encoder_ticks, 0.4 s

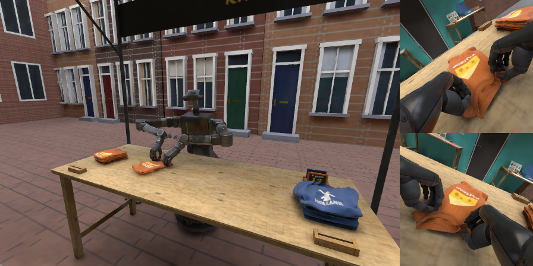R joints 98 51 -101 130 37 -70 104, 480 -126 17, 11 25 -96, 99 -14 8, 2, tips 16 44 120, 20 59 123, 5 63 123, -13 62 121, -28 65 109. L joints 91 32 -92 110 50 -55 72, 508 -19 18, -3 -27 -96, -92 38 -8, 0, tips 17 -46 119, 21 -57 123, 4 -62 123, -12 -64 121, -28 -64 110. Torso joints 183. Base. Camera 1568 746 545, -88 -41 -22, -42 91 0
3160,2624,896,3522,2472,1253,3234,2,16,44,120,20,59,123,5,63,123,-13,62,121,-28,65,109,3088,2410,1006,3300,2612,1427,2866,0,17,-46,119,21,-57,123,4,-62,123,-12,-64,121,-28,-64,110,183,0,0,2048

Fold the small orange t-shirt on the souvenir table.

3159,2623,897,3513,2478,1260,3228,0,17,51,117,20,52,121,5,59,123,-12,58,121,-28,60,109,3087,2405,1006,3286,2620,1432,2859,10,15,-37,124,21,-58,125,4,-59,125,-12,-57,121,-27,-56,110,182,0,0,2048
